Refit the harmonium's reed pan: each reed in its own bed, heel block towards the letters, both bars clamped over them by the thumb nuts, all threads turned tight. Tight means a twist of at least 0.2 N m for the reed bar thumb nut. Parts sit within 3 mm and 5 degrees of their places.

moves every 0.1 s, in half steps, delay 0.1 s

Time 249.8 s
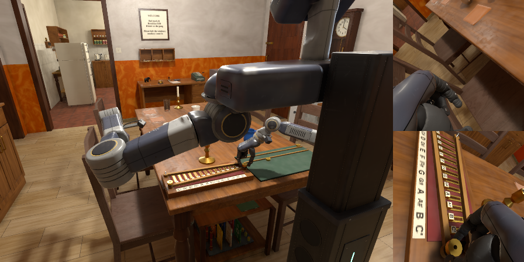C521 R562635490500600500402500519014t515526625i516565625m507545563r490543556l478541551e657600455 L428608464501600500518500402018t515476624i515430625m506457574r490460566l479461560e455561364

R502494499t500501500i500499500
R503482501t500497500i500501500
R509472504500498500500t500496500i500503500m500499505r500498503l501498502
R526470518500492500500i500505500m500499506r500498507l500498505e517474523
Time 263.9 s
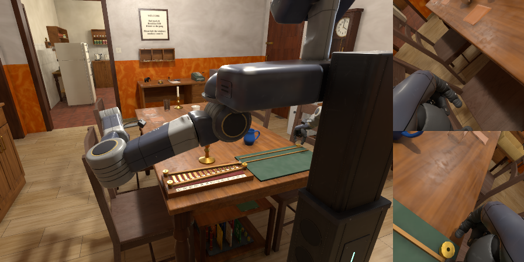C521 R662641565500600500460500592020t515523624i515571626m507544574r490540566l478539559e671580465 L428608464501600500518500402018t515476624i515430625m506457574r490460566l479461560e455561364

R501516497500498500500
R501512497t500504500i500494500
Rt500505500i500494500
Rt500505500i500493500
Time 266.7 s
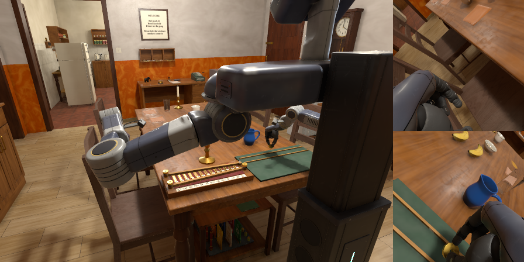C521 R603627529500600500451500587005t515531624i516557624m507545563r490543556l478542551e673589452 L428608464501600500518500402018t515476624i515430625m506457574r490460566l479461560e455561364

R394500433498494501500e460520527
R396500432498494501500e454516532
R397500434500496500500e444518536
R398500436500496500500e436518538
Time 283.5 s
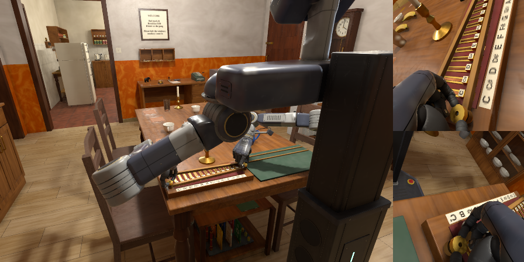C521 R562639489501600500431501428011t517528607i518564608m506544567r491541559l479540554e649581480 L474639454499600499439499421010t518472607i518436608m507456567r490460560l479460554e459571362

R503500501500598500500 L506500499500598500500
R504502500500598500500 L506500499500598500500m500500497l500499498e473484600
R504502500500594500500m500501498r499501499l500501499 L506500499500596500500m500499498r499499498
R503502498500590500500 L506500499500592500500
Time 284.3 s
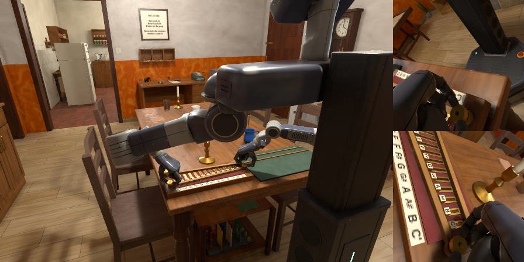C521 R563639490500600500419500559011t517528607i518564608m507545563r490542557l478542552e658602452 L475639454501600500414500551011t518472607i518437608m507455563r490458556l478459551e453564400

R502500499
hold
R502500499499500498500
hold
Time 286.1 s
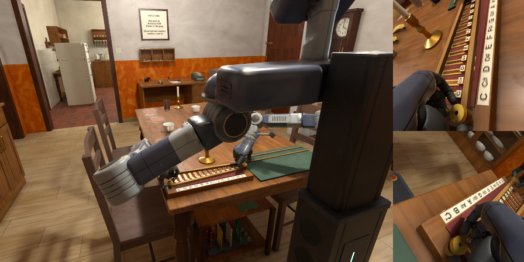C521 R562639489500600500435500424020t517523606i517571607m506544573r490540565l478539558e646578483 L474639454500600499449499414019t517477607i517429607m507457573r490460565l479461558e460570358

R502498499500436500500t500503500i500497500 L503498496502432499500t500497499i500503500
R502498499500460500500t501505500i501495500 L503496498503456501500t500495500i500505501
hold
Rt500503500i500495500 Lt500497500i500505500
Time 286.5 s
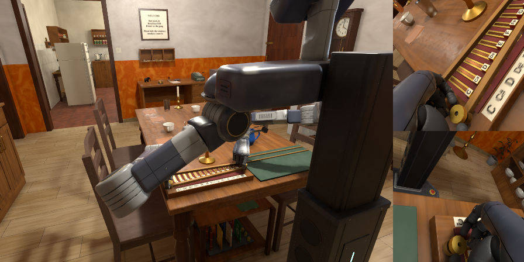C521 R562638489500600500476500403015t517526606i517568607m506544574r490540566l479539560e633574488 L474639453500600500495500400014t517474606i517433608m507457574r490460566l478461559e465572351

R502500499500500500500t499497500i500495500 L500500500t500499500i501506500
Lt500503500
Rt500499500i500499500 Lt500501499i500501499
R502500499t501504499i501498498m500500498r500500498l500500498 Lt500497498i501503497m500500498r500500498l501500499
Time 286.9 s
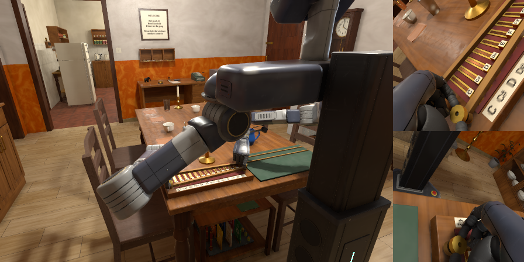C521 R562638489500600500477500403014t517524606i518564608m507544574r490540566l479539560e633574488 L474639454500600500494500400013t517474607i518437609m507457574r490460566l478461559e465572351

Rt501507498i501495497m500500497r500500497l500500497 Lt500493498i501506496m500500497r500500497l501500497
Rt501506498m500500497l501500497 Lm500500497
R502500499500504500500t501507498i501493498m500500497r500500497l501500497 L502498499500502500500t500494498i501508497m500500497r500500497
R502500499500526500500m500500497r500500497 L503500498500526500500m500500497r500500497l501499497
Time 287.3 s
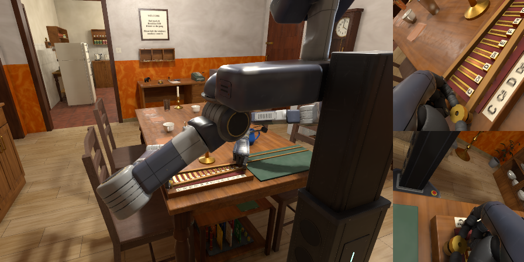C521 R562639489500600500476500403011t517527606i518564607m507544572r490540564l479539557e633574488 L474639453500600500494500400011t517472606i518436607m507457572r490460563l479461557e465572351

R502500499500552500500m500500497l500500498e550512483 L503500498500556500500m500500497e465456531
R502500499500566500500t500506498m500500497r500500497l500500498 L503500501498568501500m500500497r500500497
R503502501500574500500m500500497l500500498 L503500501500576500500m500500497r500499497l500500498
R503502501501584502500e573522459 L504500500501588497500
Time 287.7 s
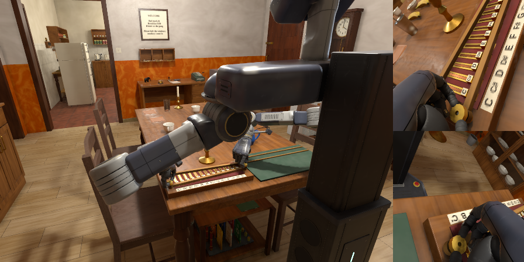C521 R562639490501600500439500420011t517528607i518564608m507544568r490540560l479539554e646578483 L474639454499600499454499411010t518472606i518436608m507457567r490460560l479460554e458567359

R503502501502590499500m500500497r500501497l500501498 L506500499499594498500m500500497r500499498l500500498
R504502500502592499500 L506500499500596500500
R504502500500592500500 L506500499500598500500e479494594
R504502500500590500500m500501498r500501499l500501499 L505500497500594500500m500499498r499499499l500499499
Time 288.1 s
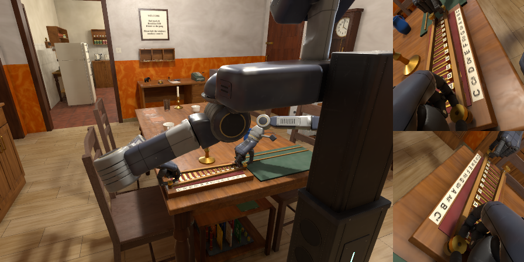C521 R562639490501600500403501477011t517528607i518564608m507544564r490541557l479540552e661582473 L474639454500600500407500463010t518472606i518436608m507457564r490459558l479460552e454568377

R503502498500586500500 L505500497500590500500e489484595
R503502496500588500500e501564436 L505500497500592500500
R503502496502592499500r499501499l500501499 L504500495500596500500m500499500r500499499l500499499
R503502498502582499500t501504498i501495498r500501499 L504500495498584501500t500497498i501505498l500499500
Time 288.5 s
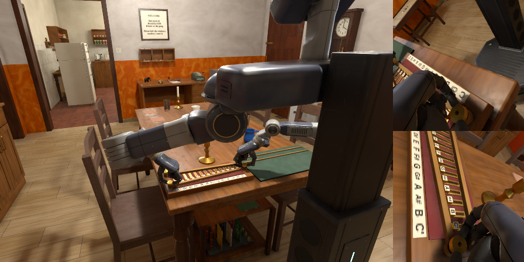C521 R563639490500600499410501544011t516528607i518564608m507545563r490541557l478541551e661595459 L475639454500600501406500534011t518472607i518436608m507456563r490458557l478459551e453564397

R502500499502546499500t500501500i500499500r501500500l500500501 L504500495498546501500t500499500i500501500m500500501l500500501
R500500500502502499500t500499500i500501500r500499501l500499501 L503500496500500500500t500501500i500499500m500501500r500501501l500501501e498496505
R499502498499454498500t500497500i500503500 L501500497501454502500t499503500i499497500e494504464
R499504498499420498500t500496501i500504500 L502500499501422502500t499504499i500496499
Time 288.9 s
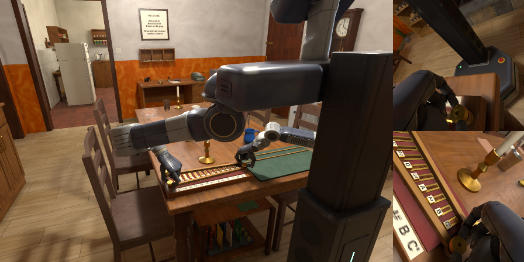C521 R563639490500600500421500562012t516527607i518565608m507545563r491541557l478541552e661596458 L475639454500600500415500553012t518473607i517435608m507456563r490458557l478459552e453563398

R500502500500412500500t500495500i499505500m500500501r500500501 L500500500500412500500t499505501i499494500m500500501r500500501e499520420
R502498499500412500500m500499505r500500502l501499504e502420574 L499500498500412500500t500504501m500501506r500502503l501502502
R502498499500412500500t500499499m500499506r500499506l501499503 L499500498500412500500t500501500m500500507r500501506l501501505
R500498500501410502500m500500506r500499504 L499498498500410500500m500499507l501501505e514514410
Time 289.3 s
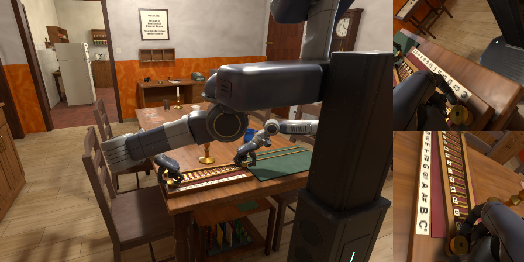C521 R562639490501600500400501500020t516522607i517570608m507544565r490541559l478540554e662579474 L475639454500600500400500490020t517478608i517429608m507457566r490460559l478461553e453568380

R498496501501408502500m500500506l501498503 L497498499501408502500i500500499m500500506r500500503
R499498498498406501500m500500505r500500502 L496498497501406502500r500500502l500500502e521500415
R500500496498402501500m500500504 L499498498502402499500r500500502l500500502
R501498497500408500500r500500502l500500502 L499498498502410499500r500500502e517484440
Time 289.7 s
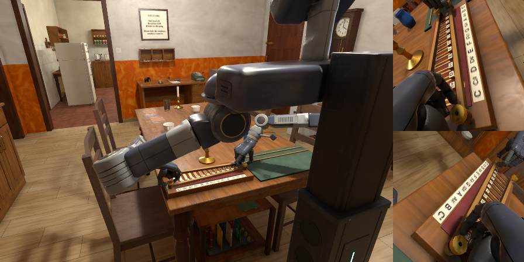C521 R562639490501600500424500435019t517523607i517570608m507544573r490540563l479538557e648576484 L474639454500600499432499427019t517477607i517429607m507457573r490460564l479461558e458568361

R501498497500422500500r500500502 L501500497501424502500r500500502l500500502e512484459
R501498497500432500500r500500502 L501500497501432502500e516504468
R501500497500444500500t501505500i501495500l500501501 L503498498502444499500t500495500i500505501
R502500499500470500500l500501501 L502496499502470499500
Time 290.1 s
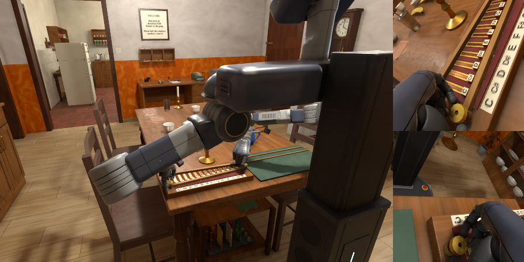C521 R562639489500600500473500404019t517523607i517570608m507544574r490540565l479538559e633572489 L474639454500600500483500401019t517477607i517429607m507457574r490460566l478461560e462568353

Ri501495500 L501498497500490500500
Rt500500499i500495500 L502498499t500499500i501506500
Rt499497500i500495500 Lt500503500i501506500
Rt500499499i500499499 Li501506499
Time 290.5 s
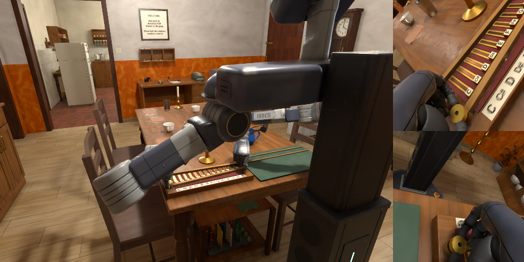C521 R562639489500600500481500402013t517526607i518564608m507544574r490540566l479539559e632572490 L474639454500600500492500400012t517474607i517436609m507457574r490460566l478461560e463569352

Rt500502499i500497498m500500499r500500499l500500499 Lt500499499i500502498
Rt500506498i501495497m500500497r500500497l501500497 Lt501495498i501504497m500500498r500500498l501500498
Rt500504499i501496498 Lt500492497i501506496m500500497r500500497
Rt500504499i501494498m500500497r500500497 Lm500500497l501499497
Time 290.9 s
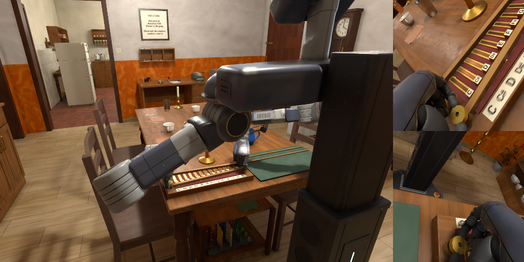C521 R562639489500600500481500402012t517527606i518563608m507544573r490540565l479539558e632572490 L474639454500600500492500400012t517474606i518437608m507457573r490460566l478461559e463569352

R502498499500512500500m500500497r500500497l501500498 L503498498500512500500t500493498i501508497m500500497r500500497l501500497
R502498499500538500500t500504499m500500497l500500498 L503500498500538500500m500500497r500500497
R502500499500558500500m500500497r500500497l500500498e555512483 L502500499498558501500t500494498m500500497l500500498e473472533
R503500501500566500500i501493497m500500497r500500497l500500498 L503500501500568500500m500500497r500500497l500500498
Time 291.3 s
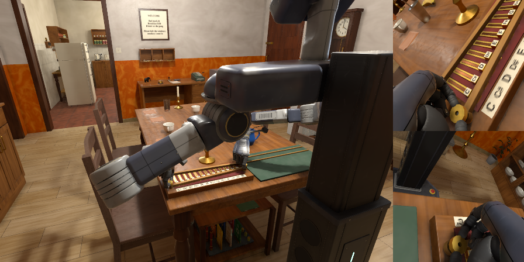C521 R562639489500600500462500407011t517528607i518564608m507544568r490540561l479539555e639574487 L474639453500600500473500404010t518472606i518436608m507457569r490460561l479461556e459564356

R503500501500576500500t501504498m500500497l500501498 L504500500500578500500
R503500501501586502500i501492497m500500497r500501498l500501498e576518460 L504500500500588500500m500500497r500499497l500499498
R503500501501590502500t501505497m500500497 L504500500502590499500
R504500500500590500500m500501498l500501499 L504500500502590499500e480502584
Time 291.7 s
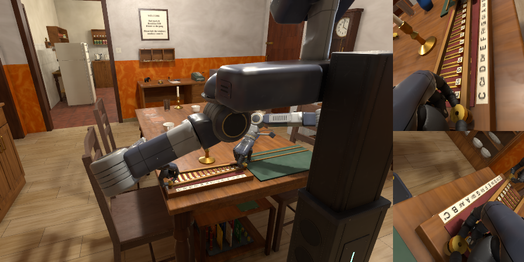C521 R562639490500600500421500439011t517528607i518564608m507544565r491540558l479540553e651577482 L474639454500600499427499431010t518472607i518436608m507457566r490460559l479460554e456567365

R504500500500588500500m500501498r499501499l500501499 L505500497500588500500m500499498r500499498l500499498
R503502498500584500500 L505500497500584500500e487490587
R503502498500580500500 L505500497500580500500
R503502496500580500500r500501499l500501499 L505500497499580503500i502509496m500499499r499498499l500499499e497484584
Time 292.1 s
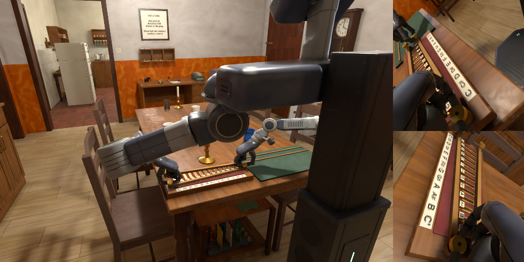C521 R562639490500600500400500510011t518528607i518564608m507545563r490541557l478541552e664581471 L475639454501600500400501499011t517472607i518436609m507456563r490459556l478459551e452566387

R503502496499584498500e483588432 L505500497499586503500
R503500498499586498500 L504500495500586500500
R502500499500558500500 L503500496500556500500
R502500499502522499500 L503500496498520501500
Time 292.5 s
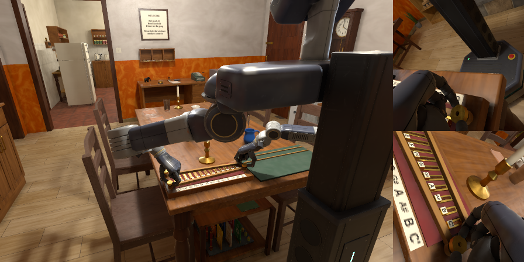C521 R563639490499600500424500565011t517528607i518564608m507545562r490542556l478542551e660597457 L475639454501600500418500557011t518472607i518437609m507455562r490457556l478458551e453563401

hold
R500500500499500498500
hold
hold
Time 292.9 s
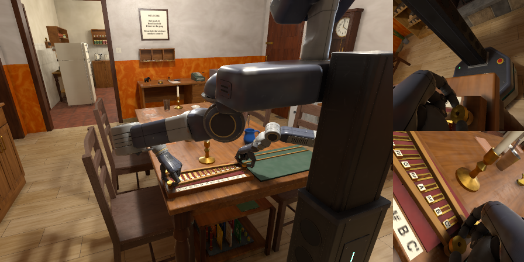C521 R563639490499600500427499569011t517528607i518563609m507545562r490542556l478542551e659598456 L475639454501600500420501560011t518472607i518437609m507455562r490457556l478458551e453562402

R502498499500500500500 L502498499500500500500
hold
hold
hold
R502498499500500500500
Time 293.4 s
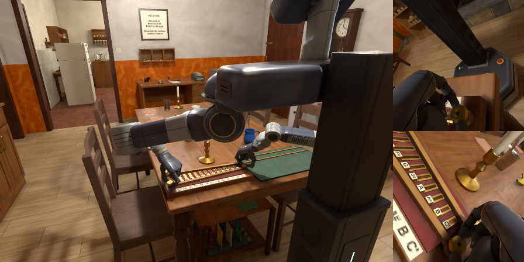C521 R563639490499600500427499569011t518528607i518563609m507545562r490542556l478542551e659598456 L475639454501600500420501560011t518472607i518437609m507455562r490457556l478458551e453563402

hold
hold
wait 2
R502500499499498498500t500503498i501496498r500501500 L501500497t499497498i500504498
R499502498500492496500t500499500i500499500r500500499 L501500497501492502500t500501500i500501500
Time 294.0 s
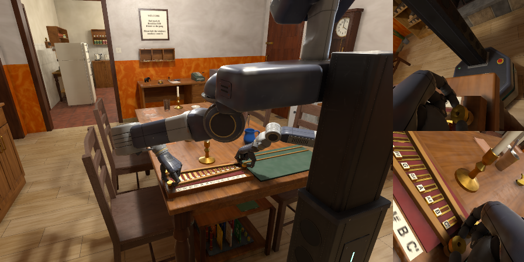C521 R563638490498600500427498569011t518528607i518563609m507545562r490542556l478542551e660598456 L475639454501600500420501560011t518472607i518437609m507455562r490457556l478458551e453563402

R499502498500460496500t500498500i500502500r500499500 L501502497501460502500t500502500i500499500
R499504498498426497500t500497500i500503500r500499500 L500500500500428500500t500503500i500497500e495516438
R501502497499416498500t499496500i499504500 L500500500500416500500t500504500i500496500
R502500499500418500500t499494501i499507499m500499503r500499502l500499501 L499500498500418500500t499506501i499493499m500501503r500501502l500501501e502518421
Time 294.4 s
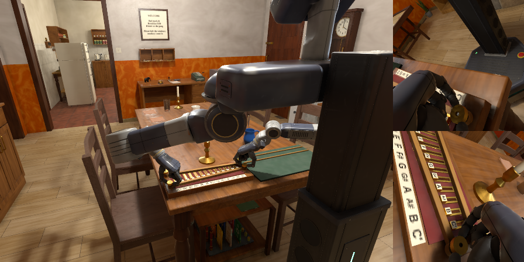C521 R562639490501600500404501529016t517525607i517566609m507545562r490541556l478542551e664584469 L475639454500600500402500519016t517475607i518434609m507455562r490457556l478458551e453566390

R501500502500418500500t499497499i499505499m500499506r500501504l501497503e485440556 L499498498502420499500t499504499m500501506r501503503l501503503
R500498500498418501500t500500499r500499505l500499504 L499498498502418499500t500500499i499497499r500502506l500501504
R498498497498416501500m500500506l500499503 L499498498500416500500t500498499m500500506r500501504l501502504e514508419
R499498498498412501500i500499500m500500506r500499506l500501504 L499498498500414500500m499500506r500500503l501501506
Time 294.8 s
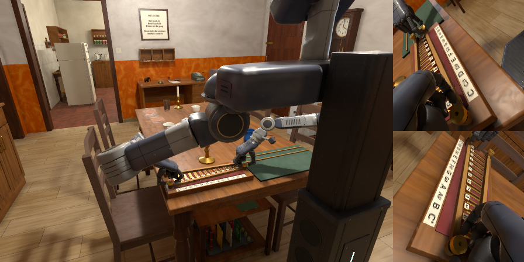C521 R562639490501600500406501467020t517522606i517571608m507544569r490540561l478540554e658575479 L475639454500600500410500456020t517478607i517429608m507456569r490459561l478460554e455568372

R501498497500410500500l501499505 L497498499501412502500r500500502e522500424
R500498496500408500500l501499504 L499498498501410502500m500500503r500500502
R501500497500414500500m500500502r500500502 L500498496500414500500r500500502e513480449
R501500497500424500500 L501500497500424500500r500500502e512490464
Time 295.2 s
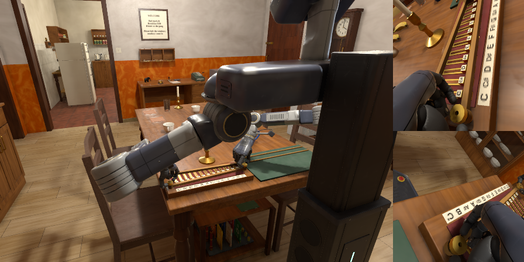C521 R562639489500600500442500419019t517523606i517570608m507544573r490540565l479539559e646574485 L474639454499600499451499413019t517477607i517429608m506456573r490459563l479461559e458568360

R501500497500432500500 L501498497500432500500r500500502e522518469
R501498497500446500500t501505500i501495500 L502496499502446499500t501495500i501505500r500500502
R503498498500474500500 L500498500503472501500
R503500501500494500500t500504500i500495500 Li501505500
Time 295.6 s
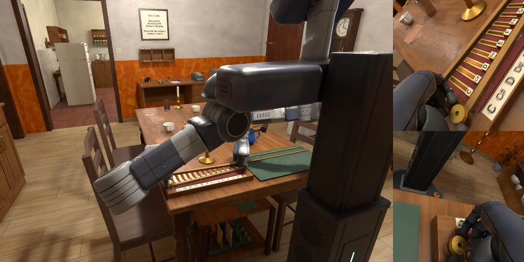C521 R562639489500600500483500401016t518525606i517568608m507544575r490540566l479539559e632571490 L474639454500600500494500400016t517475607i517431608m507456574r490460565l479461559e463570352

Rt499498500i500495500 Lt499502500i500505500
R501500497i500495500 L502498499i500505500
Rt499499499i500499499 Li500505500
Rt500504499i501498498m500500498r500500498l500500499 Lt500499499i500501499
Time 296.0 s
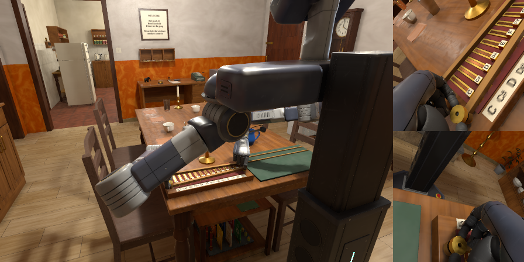C521 R562639489500600500484500401014t518525606i518563608m507544575r490540566l479539559e631571490 L474639454500600500494500400014t517476607i518437608m507456574r490460566l479461559e464571352

Rt500507498i501496497m500500497r500500497l500500497 Lt501495498i501503497m500500498r500500498l500499498
Rl501500497 Lt501493497i501505496m500500497r500500497l501500497
Rm500500497r500500497 Lt501494498m500500497
R502498499500512500500t500502499i500496499m500500497r500500497l501501498 L503498498500514500500t500494499i501507498m500500497r500500497l501500497
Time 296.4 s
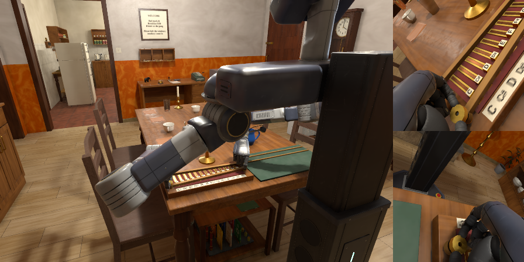C521 R562639489500600500484500401011t518528606i518564607m507544571r490540563l479539556e631570490 L474639453500600500494500400011t517472606i518436607m507456571r490460563l479461557e464571352

R502500499500540500500m500500497l500500498e537504493 L503500498500540500500m500500497r500500497
R502500499500560500500m500500497r500500497l500500498 L503500501500560500500t500495498i501508497m500500497l500500498
R503500501500570500500m500500497r500501498l500501498 L503500501500570500500m500500497r500500497l500500498
R503500501500580500500m500500497e577514469 L504500500500580500500
